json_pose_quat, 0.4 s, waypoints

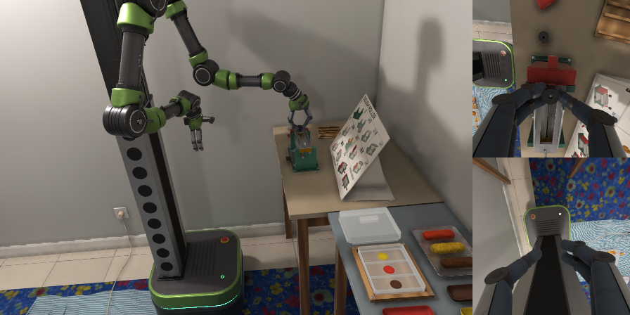R 145 -16 962, -1 -4 -100, 0 -100 4, 28, tips 0 -24 146, 12 22 147, -12 22 147. L 599 118 938, 1 0 -100, 100 -2 1, 16, tips 0 18 145, 12 -16 147, -12 -14 146. Base. Camera 406 -1361 1659, -7 86 -50, 99 1 -12
{"right": {"position": [0.145, -0.016, 0.962], "rotation": [0.018, 1.000, -0.002, -0.004], "gripper": 0.028, "thumb": [0.000, -0.024, 0.146], "index": [0.012, 0.022, 0.147], "middle": [-0.012, 0.022, 0.147]}, "left": {"position": [0.599, 0.118, 0.938], "rotation": [0.005, 0.713, 0.701, 0.005], "gripper": 0.016, "thumb": [0.000, 0.018, 0.145], "index": [0.012, -0.016, 0.147], "middle": [-0.012, -0.014, 0.146]}, "base": [0.000, 0.000, 0.000]}

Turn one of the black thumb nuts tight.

{"right": {"gripper": 0.029, "thumb": [0.000, -0.023, 0.146]}, "left": {"position": [0.598, 0.118, 0.951], "rotation": [0.006, 0.694, 0.720, 0.004], "gripper": 0.020, "thumb": [0.000, 0.020, 0.145], "index": [0.012, -0.018, 0.147], "middle": [-0.012, -0.016, 0.146]}}
